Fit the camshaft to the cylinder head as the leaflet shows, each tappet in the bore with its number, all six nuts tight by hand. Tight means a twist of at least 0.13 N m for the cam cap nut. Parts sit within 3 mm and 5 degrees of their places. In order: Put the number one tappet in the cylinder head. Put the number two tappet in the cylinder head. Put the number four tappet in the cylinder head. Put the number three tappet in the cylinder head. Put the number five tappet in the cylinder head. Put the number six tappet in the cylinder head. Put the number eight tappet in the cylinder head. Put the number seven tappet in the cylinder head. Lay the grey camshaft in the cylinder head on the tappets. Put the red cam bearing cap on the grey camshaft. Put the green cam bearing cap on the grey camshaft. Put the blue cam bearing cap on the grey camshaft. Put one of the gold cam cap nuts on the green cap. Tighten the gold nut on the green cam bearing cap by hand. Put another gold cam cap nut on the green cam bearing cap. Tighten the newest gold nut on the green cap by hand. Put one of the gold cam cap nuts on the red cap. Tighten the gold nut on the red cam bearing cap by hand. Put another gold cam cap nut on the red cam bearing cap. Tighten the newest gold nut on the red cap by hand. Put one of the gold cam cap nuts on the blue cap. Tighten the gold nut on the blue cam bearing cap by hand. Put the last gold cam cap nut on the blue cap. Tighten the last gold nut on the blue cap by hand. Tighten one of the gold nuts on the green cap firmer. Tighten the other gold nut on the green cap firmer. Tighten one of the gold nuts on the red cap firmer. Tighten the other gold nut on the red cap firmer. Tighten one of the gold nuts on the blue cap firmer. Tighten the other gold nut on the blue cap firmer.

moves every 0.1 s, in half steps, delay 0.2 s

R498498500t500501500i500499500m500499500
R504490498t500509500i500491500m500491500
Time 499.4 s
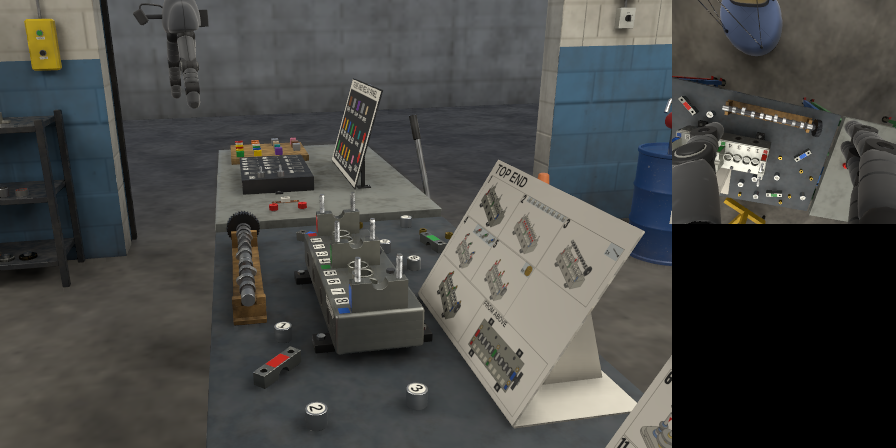C518 R425531552500600499468501595153t500408677i515590678m485590678e414436439

R512476494502500500500t500512500i500488500m500488500
R534488487t500511500i500489500m500489500
R559522480t500509499i500490499m500490499
R577552478t500507500i500489500m500489500
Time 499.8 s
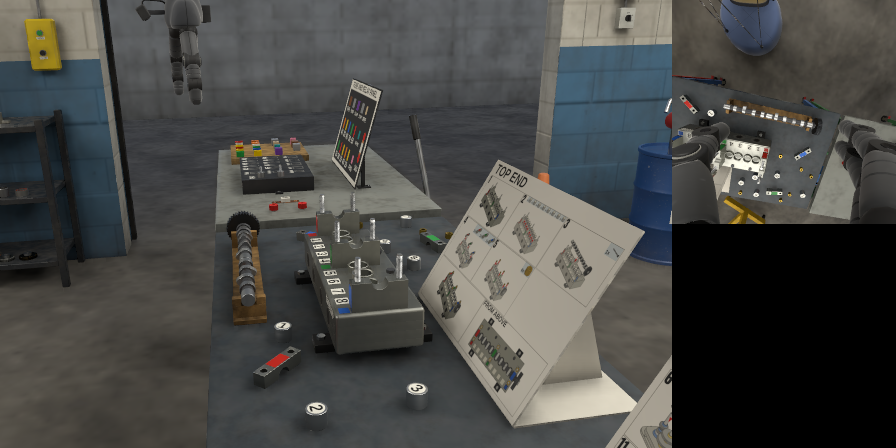C518 R427528552500600500467500595139t500418677i515580679m485580679e414435438

R581566476t500506500i500489500m500489500
R579568476500500498500t500506500i500489500m500489500e550532489
R575568476t500507500i500489500m500489500
R567560480t500507500i500489500m500489500
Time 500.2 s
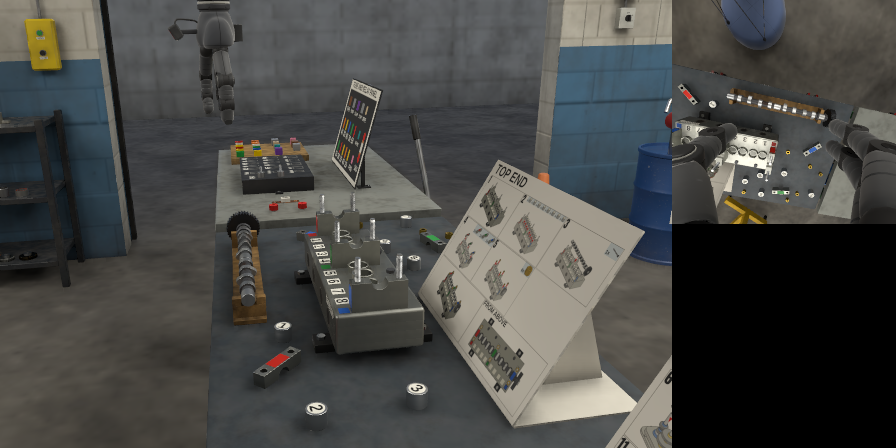C518 R444540547499600500467500595118t500427677i515567678m485567678e423440435

R560552482t500508500i500489500m500489500
R546540487t500508500i500488500m500488500
R530526491t500509500i500488500m500488500
R516512494t500509500i500488500m500488500
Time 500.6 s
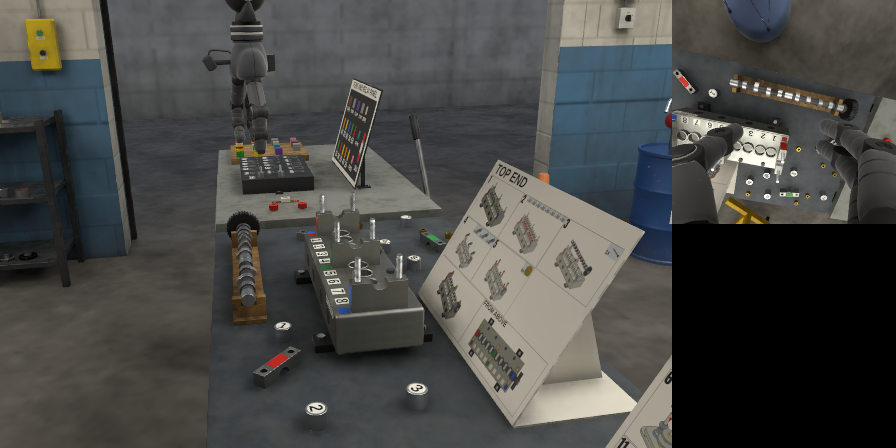C518 R458553543499600500467500595096t500436677i515554678m485554678e432447433

R504502498t500509500i500488500m500488500
R498498500t500509500i500488500m500488500
Rt500511500i500488500m500488500
Rt500511500i500494500m500494500
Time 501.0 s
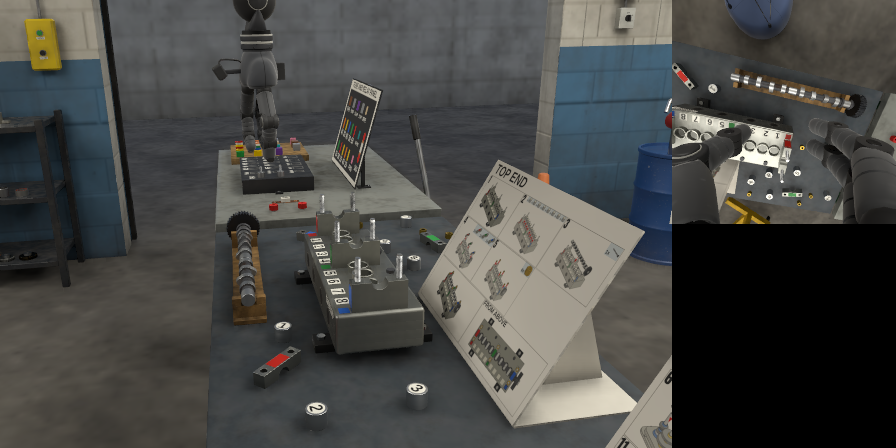C518 R462555542500600500467500595072t500446677i515540678m485540678e435449432

Rt500512500i500494500m500494500
Rt500512500i500496500m500496500
R494496500t500513500
Rt500505499i500495499m500495499
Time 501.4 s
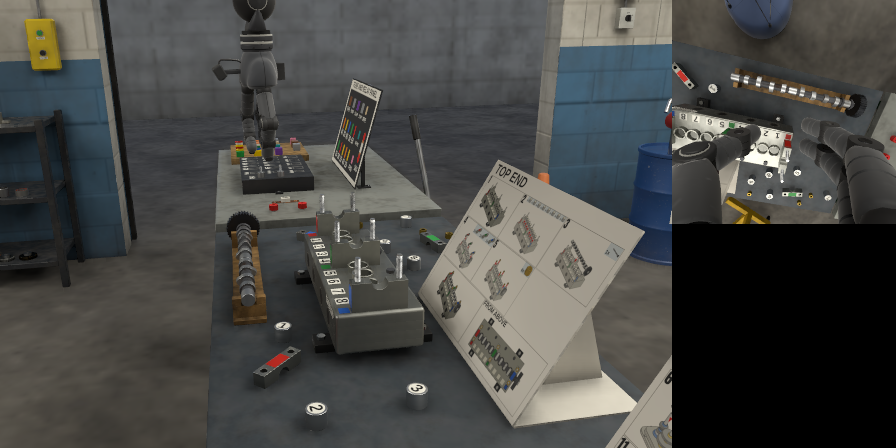C518 R462555542500600500467500595049t500460677i515531678m485531678e435449432

R496496500t500513496i500488497m500488497
Rt500502500i500500499m500500499
Ri500503501m500503501
hold
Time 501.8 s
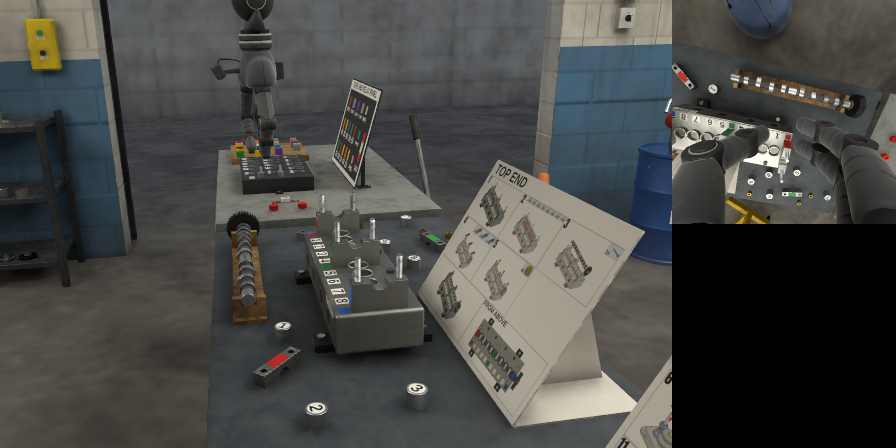C518 R461555542500600500467500595028t500472675i515523677m485523677e435449432

Ri500503501m500503501
Re500498506
Re504496506
R498498502e508494506
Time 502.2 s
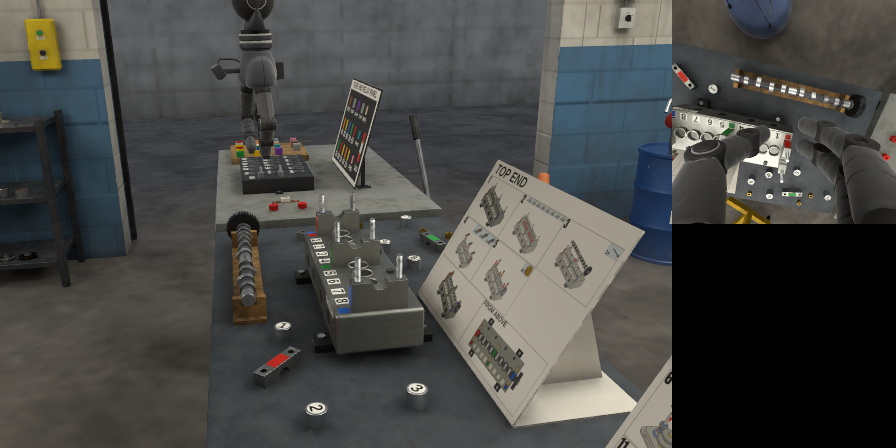C518 R461555542500600500467500595035t500470677i515528678m485528678e435449432

Re512494506
Re514492506
R496500500e514492504
Re516490506
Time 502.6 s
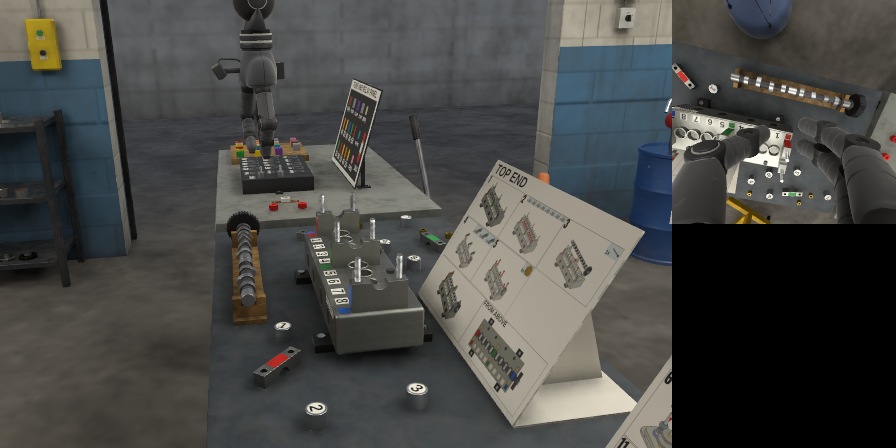C518 R461555542500600500467500595035t500470677i515528678m485528678e436447432

Re516488506
Re518486505
Re518486507
Re518484507
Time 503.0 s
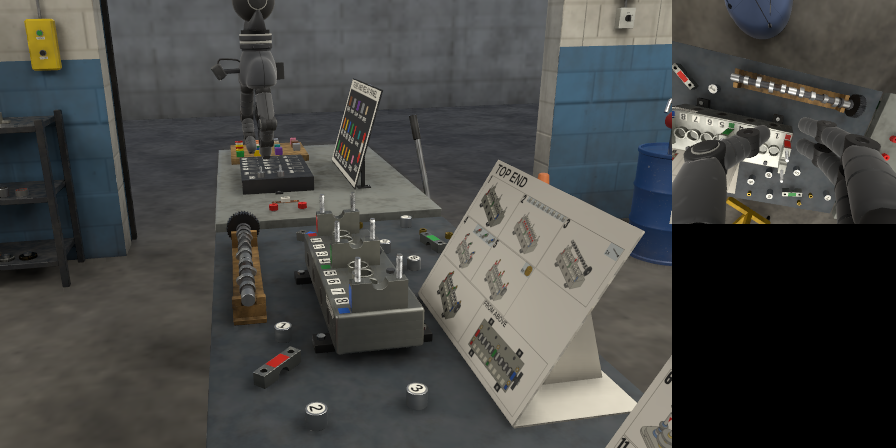C518 R461555542500600500467500595035t500470677i515528678m485528678e439443433

Re518484507
Re518484507
Re518486507
Re518486507
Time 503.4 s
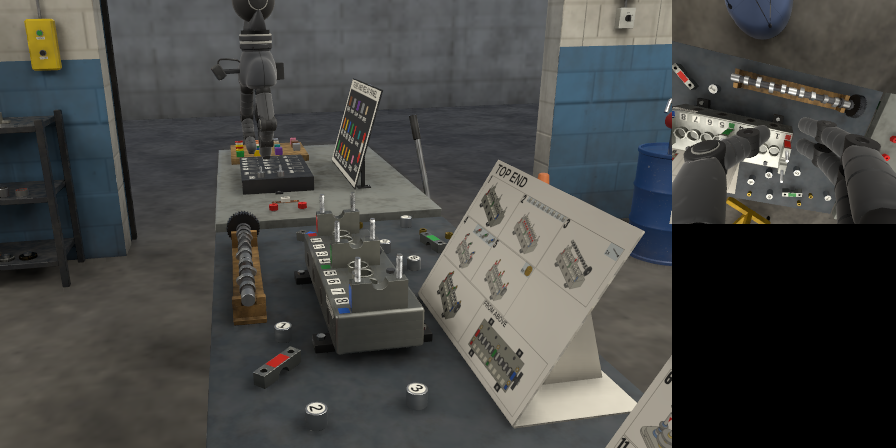C518 R461555542500600500467500594035t500470677i515528678m485528678e442439433

R498498500e516486508
Re516486508
Re516488510
Re514486510
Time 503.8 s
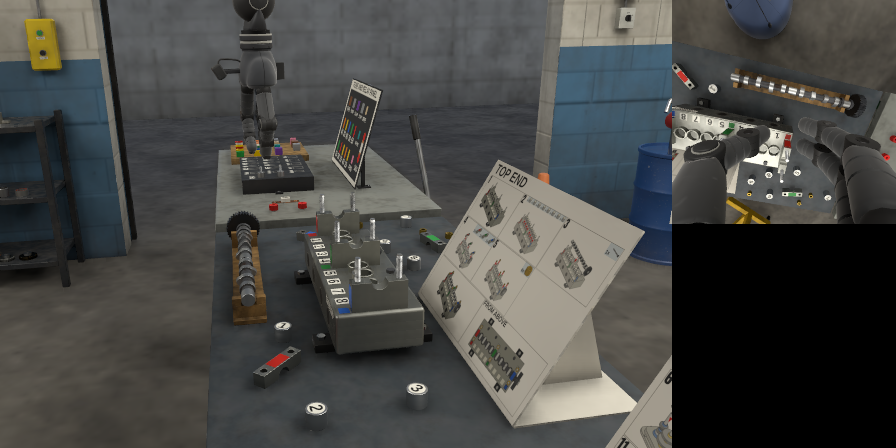C518 R461555542500600500467500595035t500470677i515528678m485528678e445435434

Re514486510
Re514486510
Re514486510
Re514486510
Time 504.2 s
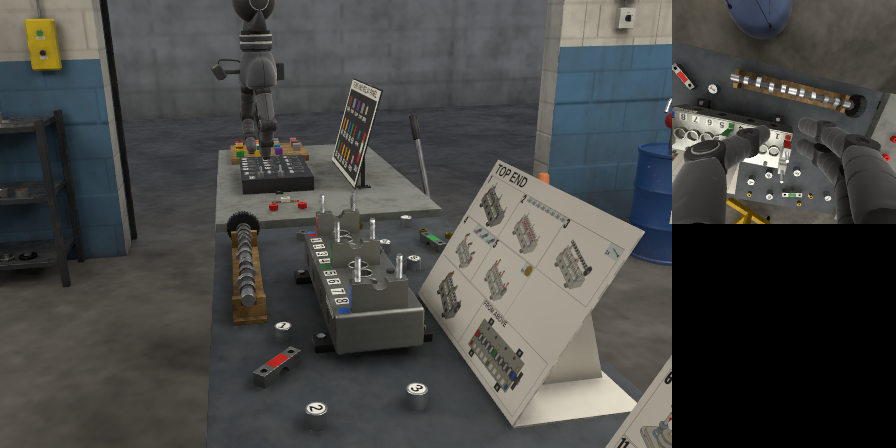C518 R461555542500600500467500595035t500470677i515528678m485528678e448431436

R498496502e512488510
Re508492508
Re508496506
hold
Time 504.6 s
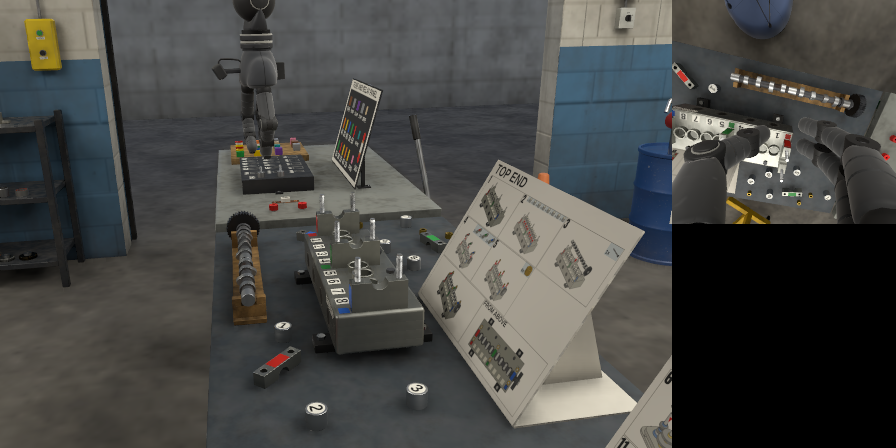C518 R461555542500600500467500594035t500470677i515528678m485528678e450427437

Re504498504
hold
Re502500504
hold
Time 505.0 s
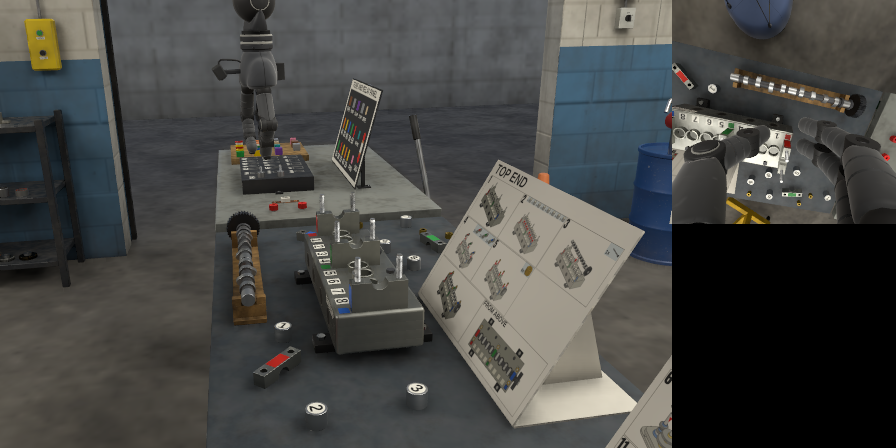C518 R461555542500600500467500594035t500470677i515528678m485528678e451426438

hold
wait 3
R496496498
hold
B500501500
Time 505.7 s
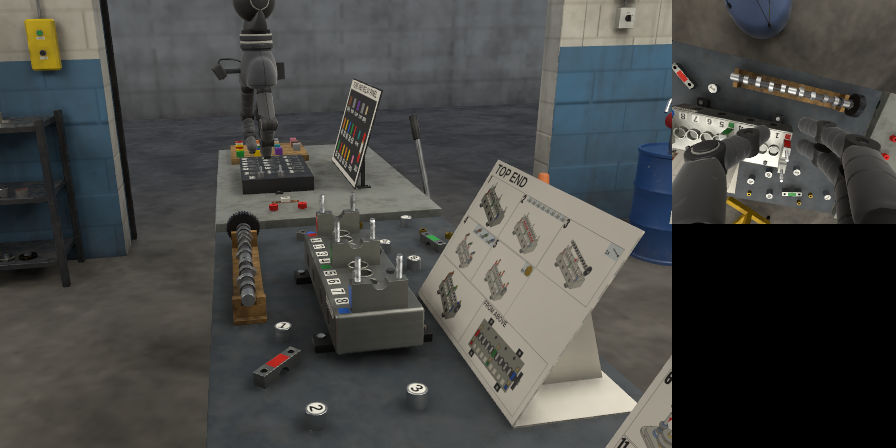C518 R461555542500600500467500594035t500470677i515528678m485528678e451425438

R498498498 B501502500
R496498498 B501502499
R496498496 B501503499
B501503499
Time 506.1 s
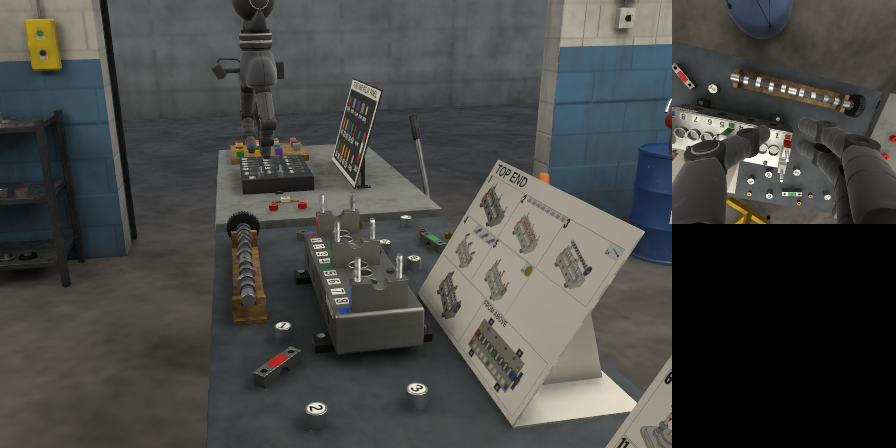C518 R461555542500600500467500594035t500470677i515528678m485528678e452425438

R498496496 B501504499
R496498494 B501504499
R496498492 B501504499
R496498492 B502505499
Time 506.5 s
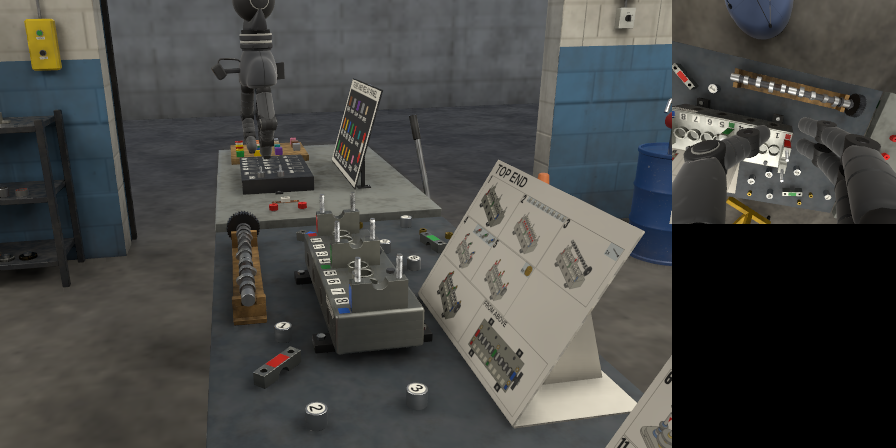C518 R461555542500600500467500595035t500470677i515528678m485528678e452425438

R496498492 B502506499
R496498492 B502506499
R494498492500498500500 B502506499
R494496490 B502506498
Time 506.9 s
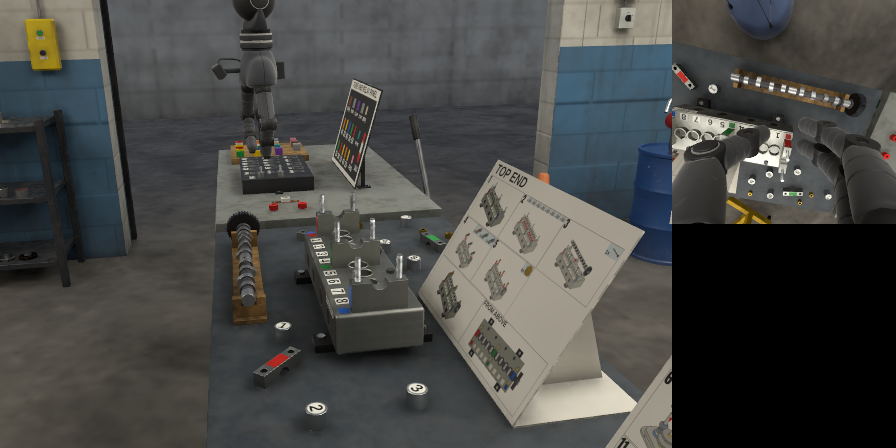C518 R461555542500600500468500595035t500470677i515528678m485528678e453424438

R494498490 B502507498
R496498488 B503508498
R496498488 B503508498
R496498488 B503508498
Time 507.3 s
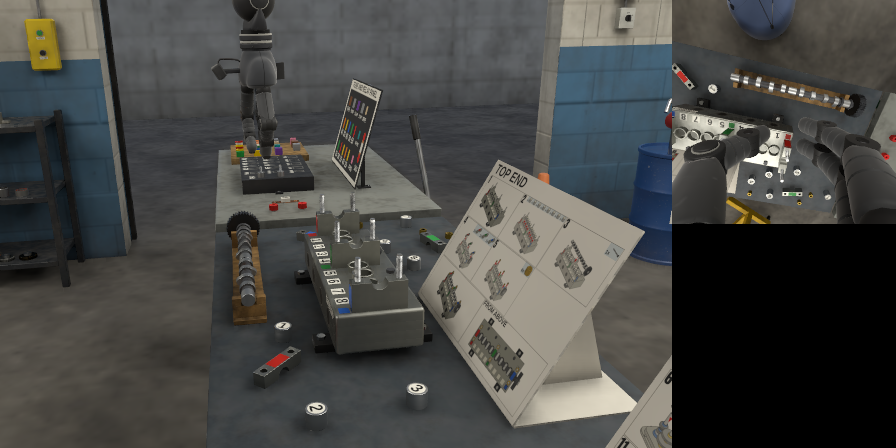C518 R461555541500600500468500595035t500470677i515528678m485528678e453424438

R494498486500498500500 B503509498
R494496486 B503509498
R492498486 B503509498
R494498486 B503510498
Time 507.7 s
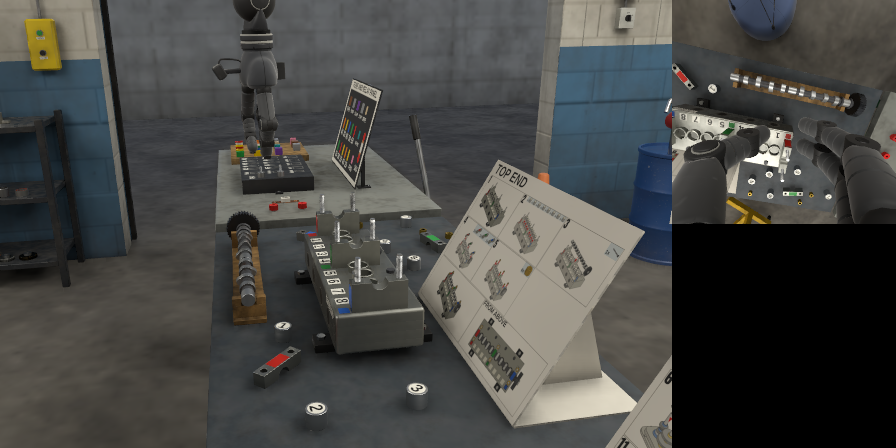C518 R462555541500600500468500595035t500470677i515528678m485528678e455423438

R496498484 B503511498
R494498484e502494492 B503511498
R492498484498498500500e502494492 B504511497
R492498484e504498490 B504511497
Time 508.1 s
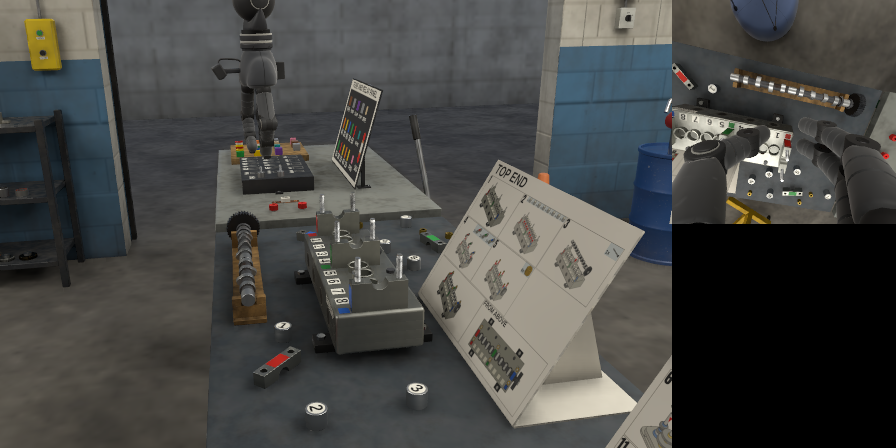C518 R461555542500600501468500595035t500470677i515528678m485528678e456423439

R493500482500498500500 B504512497
R493498482 B504512497
R493496482 B504513497
R493496480 B504513498
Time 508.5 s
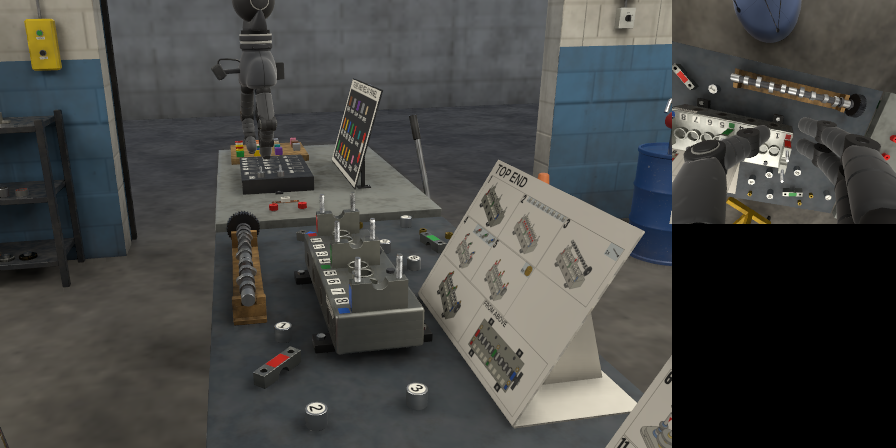C518 R461555541500600500467500595035t500470677i515528678m485528678e456421440

R491498480500498500500 B504513497
R491498482 B504513497
R493498480 B505514497
R493498478 B505514497
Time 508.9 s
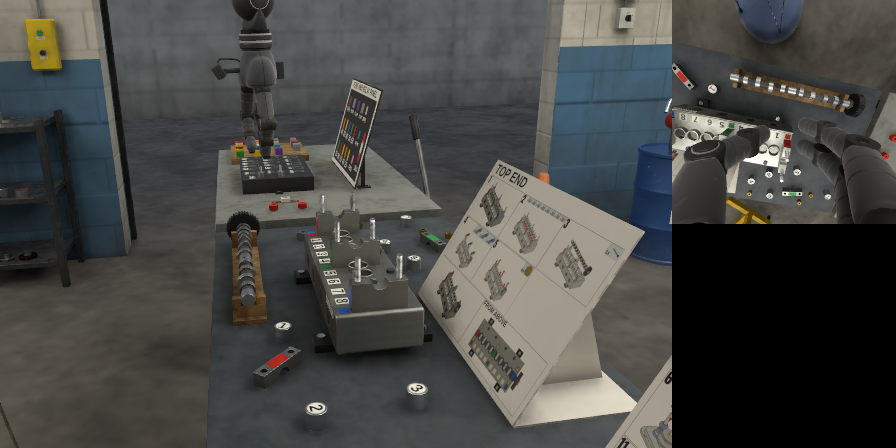C518 R461555542500600500468500595035t500470677i515528678m485528678e457420440

R493498478498498500500 B505514496
R491498478 B504515497
R491496478500498500500e502494484 B505515497
R491498478 B505515496
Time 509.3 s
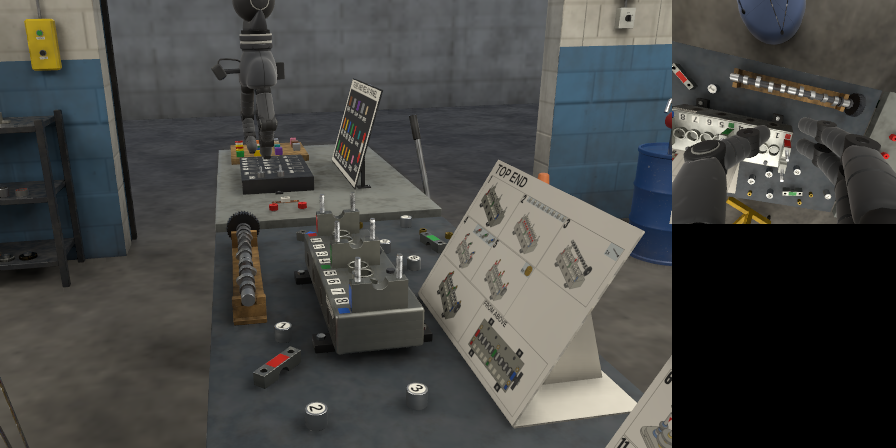C518 R461555541500600500468500595035t500470677i515528678m485528678e458420441

R493498476 B505515496
R493500476500498500500 B505516497
R491498476 B505516497
R491498478 B505516496
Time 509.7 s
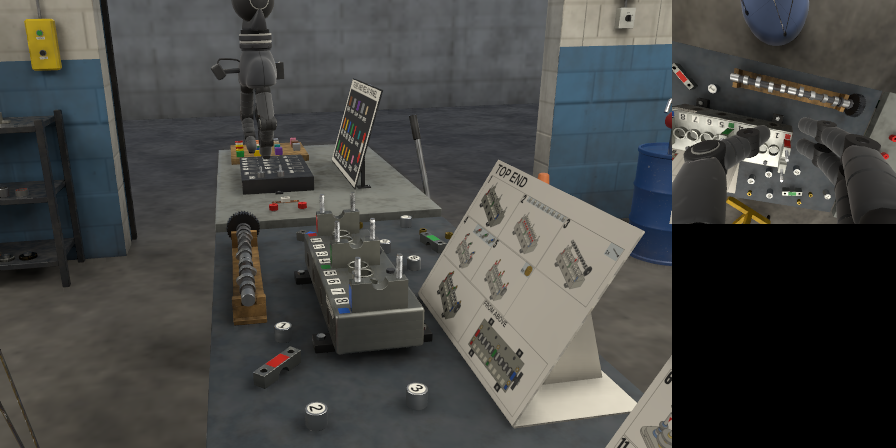C518 R461555542500600501468500595035t500470677i515528678m485528678e459418442

R491498476498498500500 B505516496
R491498474 B505516496
R491498474 B506517496
R491498476500498500500e501496478 B506517496
